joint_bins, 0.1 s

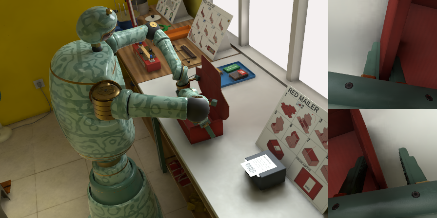R joints 93 25 -115 108 81 -92 123, 482 -129 826, 36 -18 -92, -7 -98 17, 51. L joints 97 28 -119 106 90 -72 107, 458 120 813, 14 0 -99, 3 -100 0, 9. Torso joints 303. Base. Camera 109 -1281 1845, 12 81 -58, 96 -24 -13

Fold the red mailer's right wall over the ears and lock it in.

128 127 126 127 127 125 132 116 128 128 128 128 128 128 128 0 128 128 128 128
